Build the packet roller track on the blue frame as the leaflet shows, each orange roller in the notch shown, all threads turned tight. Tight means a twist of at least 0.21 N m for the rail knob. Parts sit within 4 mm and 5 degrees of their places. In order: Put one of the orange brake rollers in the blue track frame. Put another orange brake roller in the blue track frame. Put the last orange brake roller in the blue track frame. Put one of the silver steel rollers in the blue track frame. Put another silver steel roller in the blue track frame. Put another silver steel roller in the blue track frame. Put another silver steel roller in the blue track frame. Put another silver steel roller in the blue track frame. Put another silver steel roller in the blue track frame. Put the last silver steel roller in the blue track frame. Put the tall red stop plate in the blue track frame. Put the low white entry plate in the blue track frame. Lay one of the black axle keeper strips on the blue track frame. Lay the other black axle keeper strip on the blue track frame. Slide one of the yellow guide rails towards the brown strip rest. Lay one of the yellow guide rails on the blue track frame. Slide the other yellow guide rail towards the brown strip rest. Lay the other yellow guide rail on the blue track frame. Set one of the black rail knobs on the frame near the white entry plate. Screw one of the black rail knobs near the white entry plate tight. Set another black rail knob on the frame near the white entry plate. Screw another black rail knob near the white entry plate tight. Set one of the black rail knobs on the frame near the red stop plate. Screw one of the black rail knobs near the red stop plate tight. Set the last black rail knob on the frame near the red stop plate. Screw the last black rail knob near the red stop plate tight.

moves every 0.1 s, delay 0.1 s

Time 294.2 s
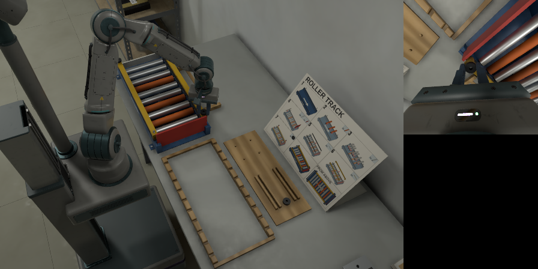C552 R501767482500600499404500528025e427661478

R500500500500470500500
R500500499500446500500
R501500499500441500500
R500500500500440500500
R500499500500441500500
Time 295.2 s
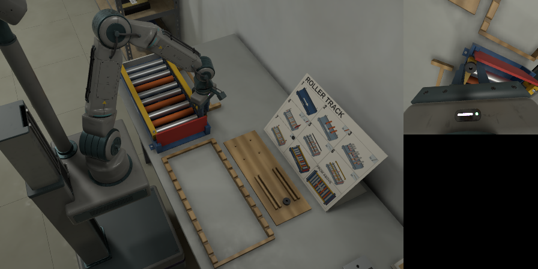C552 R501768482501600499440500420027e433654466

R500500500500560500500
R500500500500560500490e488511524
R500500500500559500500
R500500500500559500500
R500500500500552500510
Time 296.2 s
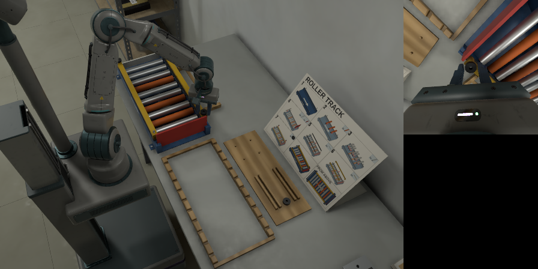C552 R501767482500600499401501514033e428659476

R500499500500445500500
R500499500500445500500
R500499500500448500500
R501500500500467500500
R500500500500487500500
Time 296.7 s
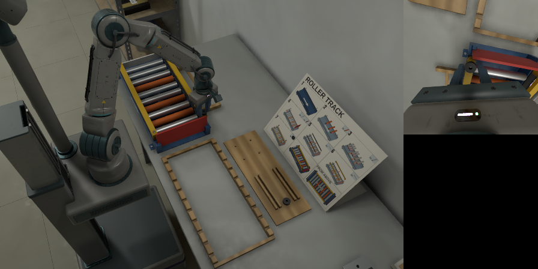C552 R501767482500600499432500427033e432655467

R499500500500498500500
hold
R500500500500504500486
R500501500500522500500
R500501500500541500500
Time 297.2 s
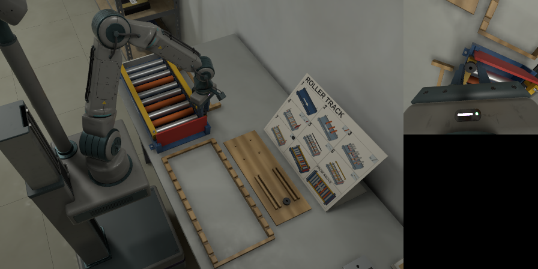C552 R501767482501600500440500420027e433654466

R500501500500553500500e491508520
R500501500500556500500
R500501499500556500500
R500501499500555500500
R500501499500555500500e489516525
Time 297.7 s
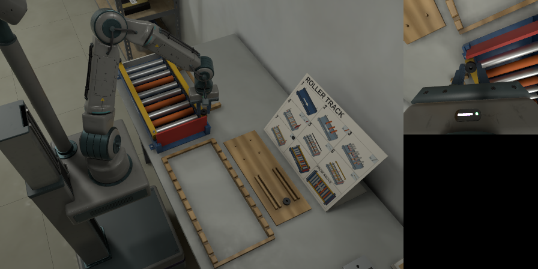C552 R501767482501600499400501492027e429658474

R500501500500548500510
R500501500499511500505
R500500499499470500500
R501500499500446500500
R500499499500441500500
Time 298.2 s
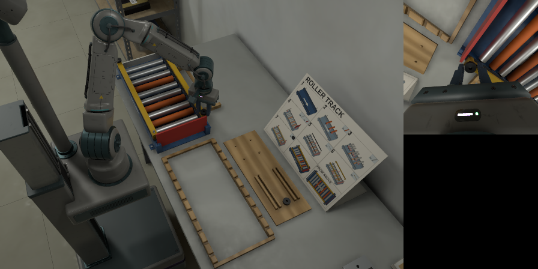C552 R501768482500600499405501530032e426661479

R500500500500441500500
R500499500500441500500
R500500500500441500500
R500500500500448500487
R500500500500487500500e502499499
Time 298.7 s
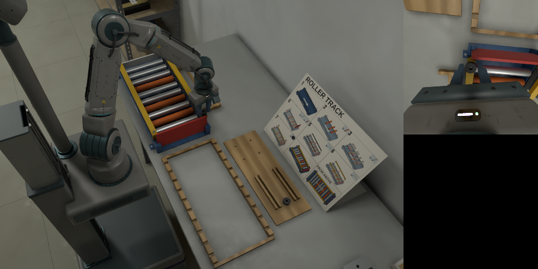C552 R501768482501600499426500433032e432655467

R500500500500530500500
R500500500500555500500
R500500500500560500500
R500500500500560500490e488512523
R500500500500559500500
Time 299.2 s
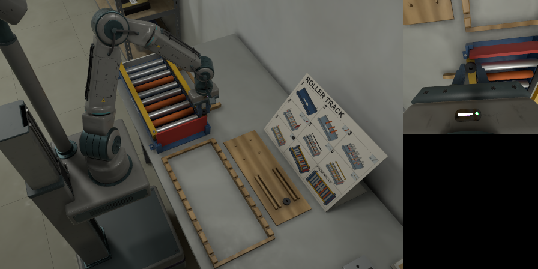C552 R501768482501600499406500467025e430657471

R500500500500559500500
R500499500500551500510
R500499500500513500507
R500499500500470500500
R500499500500445500500e509488480
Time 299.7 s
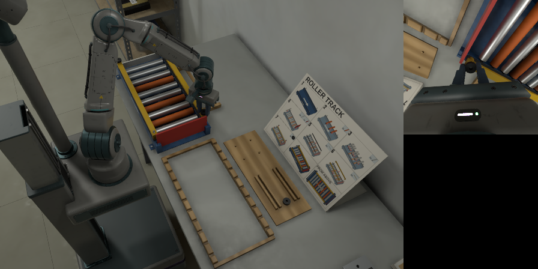C552 R501768482500600499411501546025e426662480

R500499500500440500500
R500500500500440500500
R500500499500441500500
R500500499500441500500
R500499500500449500487
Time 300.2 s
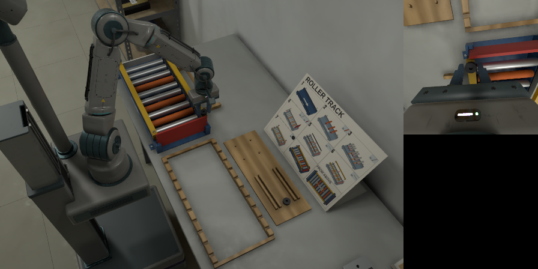C552 R501768482501600499414500449032e431656470

R500499500500487500500
R500500500500530500500
R500500500500554500500e490508520
R500500500500559500500
R500500500500560500490
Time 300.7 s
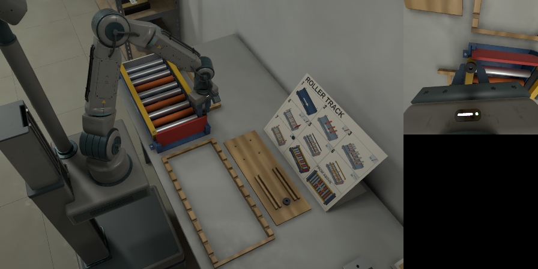C552 R501768482501600499415500448027e431656469

R500500500500560500500
R500500500500559500500e488515525
R500500500500551500510
R500500500500513500507
R500500500500473500500
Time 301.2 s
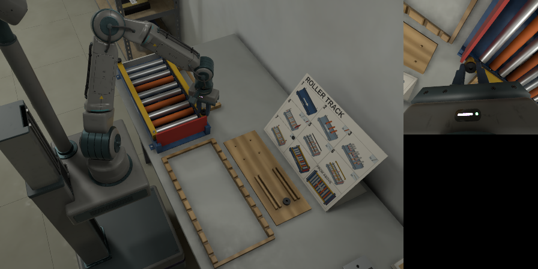C552 R501768482500600499411501545030e426662481

R500500499500461500500
R500499499500470500500
R500500500500478500500
R501500500500480500500
R500500500500480500500
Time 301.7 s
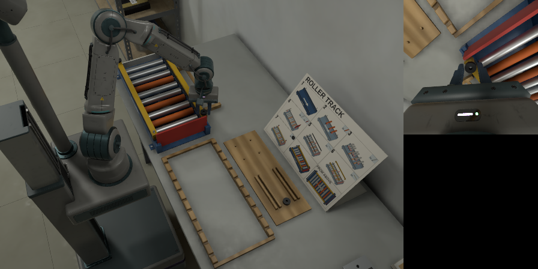C552 R501768482500600499400500502032e428659475

R500499500500478500500
R500500499500465500500
R500500500500451500500
R500500500500443500500e509492483
R500499500500449500487
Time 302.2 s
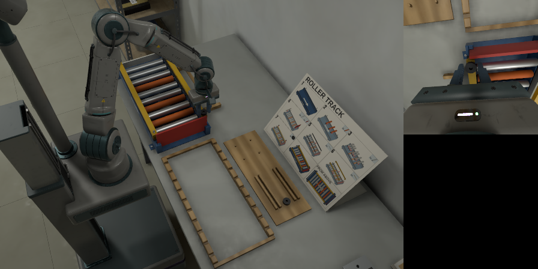C552 R501768482500600499414500449032e431656469

R500500500500486500500
R500500500500527500500
R500500500500550500500
R500500500500555500500e489509520
R500500500500555500490
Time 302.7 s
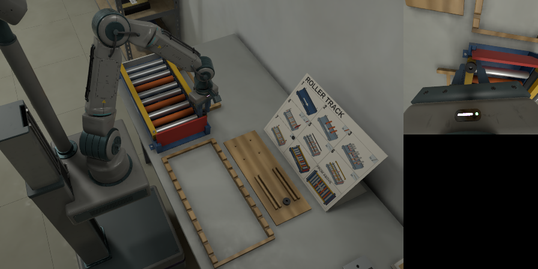C552 R501768482501600499417500444027e432656469

R500500500500555500500
R500500500500555500500
R500500500500552500500e489513523
R500500500500533500500
R500500500500513500500
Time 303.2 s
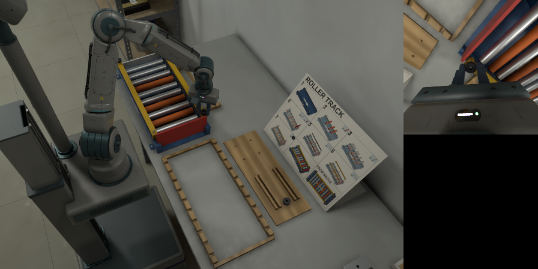C552 R501768482500600499407501536027e426661479

hold
hold
R500500500500478500510
R500500500500457500506
R500500499500446500500
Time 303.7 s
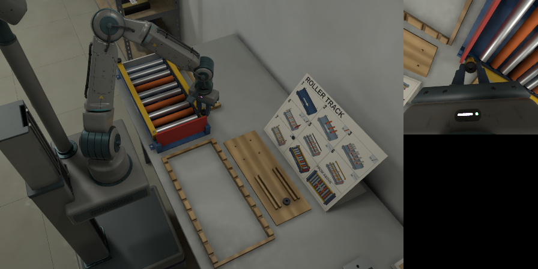C552 R501768482500600499408501538034e426662480

R500500499500445500500
R500500500500445500500
R501499500500445500500
R500499500500445500500
R500500500500453500486
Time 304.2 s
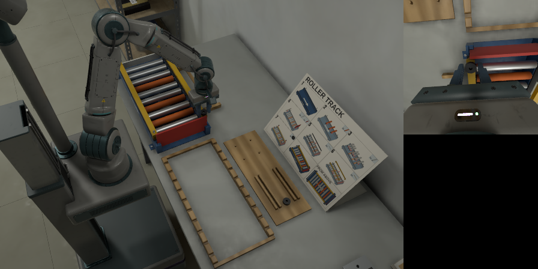C552 R501768482500600499422500438033e433655467

R500500500500490500500e500500499
R500500500500531500500
R500500500500555500500
R500500500500560500500
R500500500500559500500e488511523
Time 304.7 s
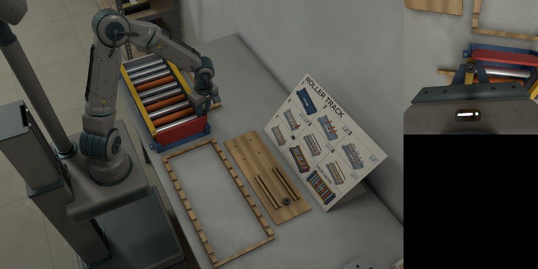C552 R501768482500600499410500457027e430657471

R500500500500559500500
R500500500500559500500
R500500500500552500510
R500500500500513500505
R500500499500470500500
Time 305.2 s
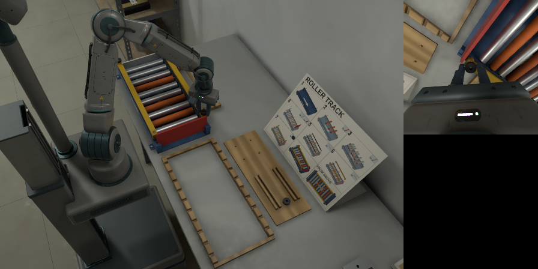C552 R501768482500600499413501549037e426662480

R500500499500445500500e509488480
R500500499500441500500
R500500500500441500500
R500499500500441500500
R500499500500441500500
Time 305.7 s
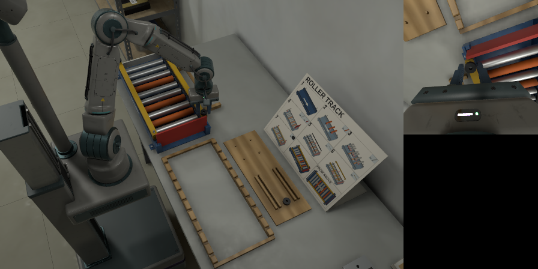C552 R501768482500600499405500468032e430657472

R500500500500448500487
R500500500500487500500
R500500499500530500500e494504511
R500500499500555500500
R500500499500560500500
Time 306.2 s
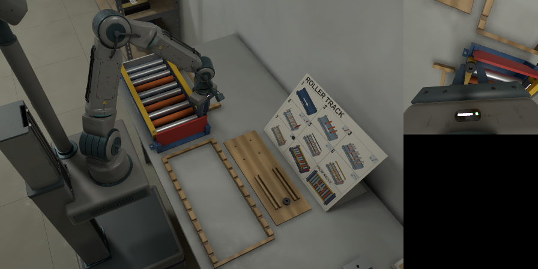C552 R501768482500600499428500431025e432655467

R500500499500560500490
R500500499500560500500e488513525
R500500499499560500500
R500500499499552500510
R500500499499513500507
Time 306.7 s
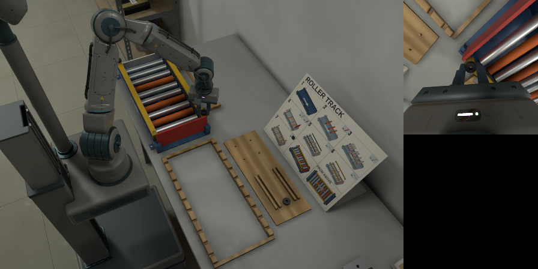C552 R501768482500600499404500528025e427661478

R500500499500470500500
R500500499500446500500
R500500499500441500500
R500500499500440500500
R500499500500440500500
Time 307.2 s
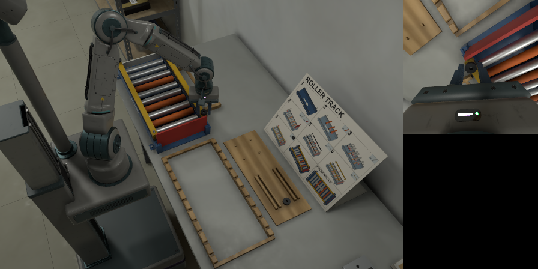C552 R501768482500600499401500489032e429658474

R500499500500441500500
R500499501500449500487
R500500500500487500500e500499499
R500500500500530500500
R499500500500554500500
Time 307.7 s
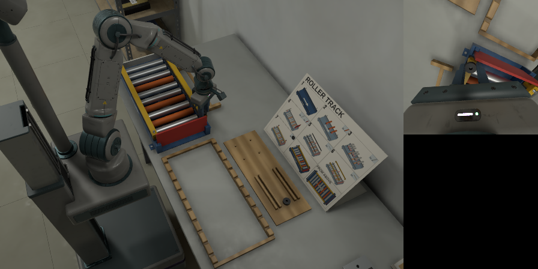C552 R501768482501600499440500420026e433654466

R499500500500559500500
R499500500500560500490e488511523
R500500500500560500500
R500500500500560500500
R500500500500552500510
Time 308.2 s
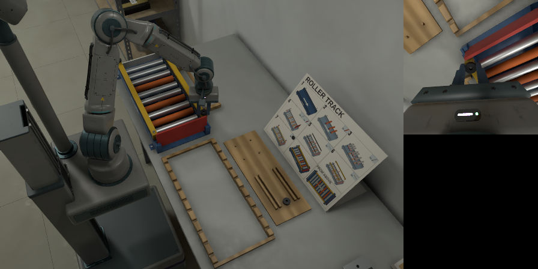C552 R501768482500600499400500508025e428659476

R500500500500514500507
R500500500500473500500
R501500500500450500500
R500500500500445500500
R500499500500445500500e508491481
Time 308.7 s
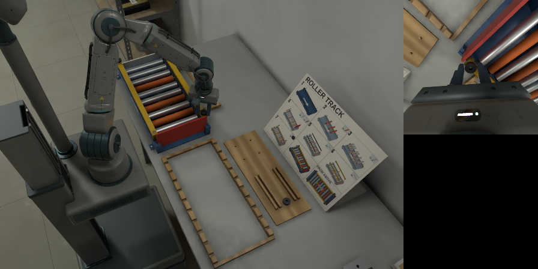C552 R501768482500600499401500513032e428659476

R500499499500445500500
R500500499500445500500
R500500500500449500500
R500500500500467500500
R500499500500486500500
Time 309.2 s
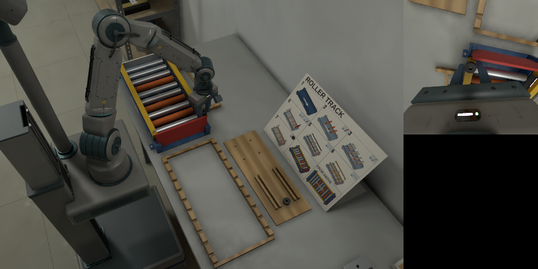C552 R501768482500600499437500422032e433655466

hold
R500500500
R500501500500504500487
R500501500500522500500
R500501500500542500500
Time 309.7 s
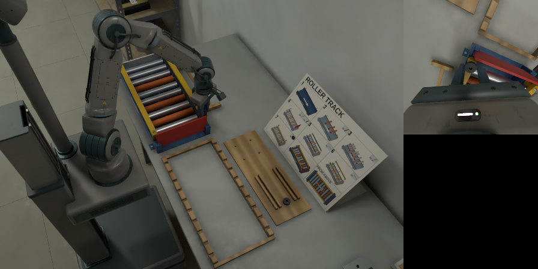C552 R501768482500600499440500420026e433655465

R500501500500553500500e490508520
R500501500500555500500
R500501500500556500490
R500501500500556500500
R500501500500556500500
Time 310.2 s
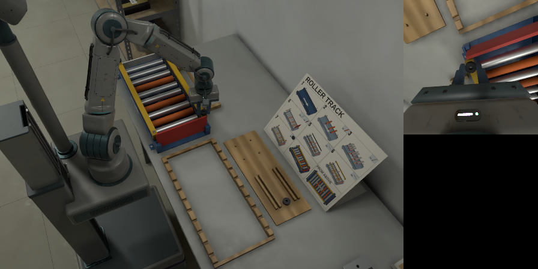C552 R501768482500600499400500492026e429658474

R500501500500548500510
R500501500500511500506e497505508
R500500499499470500500
R500499499500446500500
R500499499500441500500
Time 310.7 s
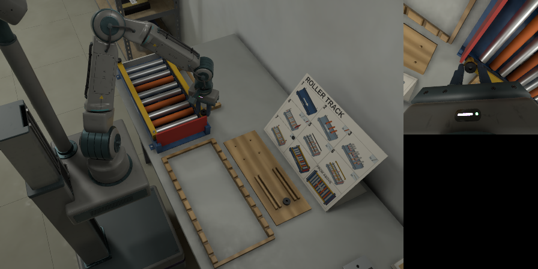C552 R501768482500600499402501520032e428659476

R500500500500440500500
R500500500500440500500
R501500500500441500500
R501499500500449500487
R500500500500487500500
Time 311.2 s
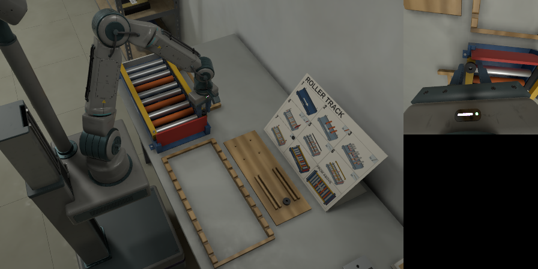C552 R501768482501600499426500432032e433655467

R499500500500530500500e494504511
R499500500500555500500
R499500500500560500500
R499500500500560500490e488511523
R500500500500559500500
